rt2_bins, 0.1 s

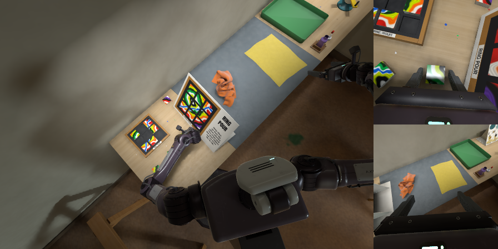R 485 -546 442, 68 6 -73, 11 -99 2, 110. L 453 154 20, 35 28 -89, 62 -78 0, 63. Base. Camera 107 155 1251, 32 -3 -95, -24 -97 -5

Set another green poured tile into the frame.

0 128 128 128 128 128 128 0 128 128 128 128 128 128 150 128 128 128
